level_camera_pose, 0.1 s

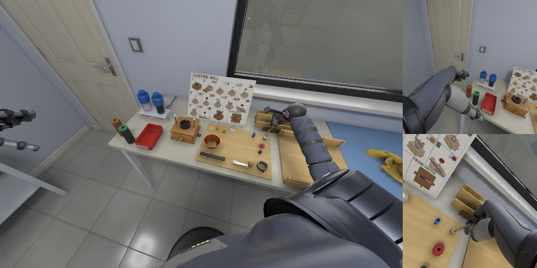R 402 550 534, 0 100 0, 29 0 96, 0, tips 15 38 124, 17 53 125, 6 44 72, -10 40 63, -21 39 57. L -470 271 251, 53 65 54, 50 28 -82, 96, tips 15 12 123, 21 -106 124, 4 -106 125, -13 -107 122, -28 -104 102. Base. Head -24 49. Camera 672, 0 75 66, 100 0 0
R600638384500600500529500596000t500500500i500500500m500500500r500500500l500500500 L383568313553565554550528418096t500500500i500500500m500500500r500500500l500500500 B500500500 E500500

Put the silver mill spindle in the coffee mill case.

R600637384500600500529500596001t501511496i502489496m500500497r500500498l501501497
